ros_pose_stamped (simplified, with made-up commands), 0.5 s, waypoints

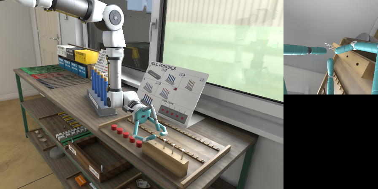R -298 -611 108, -97 19 -15, 14 -9 -99, 22, tips 0 -17 167, 15 9 167, -16 9 168. Base. Camera -739 -121 509, 71 -62 -34, -64 -76 4
pose: {position: {x: -0.2978, y: -0.6113, z: 0.1077}, orientation: {x: -0.603, y: -0.463, z: 0.428, w: 0.489}}
gripper: {position: 0.0223}
thumb: {thumb_x: 0.0000, thumb_y: -0.0173, thumb_z: 0.1674}
index: {index_x: 0.0149, index_y: 0.0091, index_z: 0.1674}
middle: {middle_x: -0.0156, middle_y: 0.0088, middle_z: 0.1676}
base: {forward: 0.0000, left: 0.0000, turn_left: 0.000}

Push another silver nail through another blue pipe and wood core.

pose: {position: {x: -0.3403, y: -0.6053, z: 0.0966}, orientation: {x: -0.582, y: -0.469, z: 0.417, w: 0.517}}
gripper: {position: 0.0224}
thumb: {thumb_x: 0.0000, thumb_y: -0.0170, thumb_z: 0.1673}
index: {index_x: 0.0148, index_y: 0.0091, index_z: 0.1675}
middle: {middle_x: -0.0155, middle_y: 0.0086, middle_z: 0.1676}
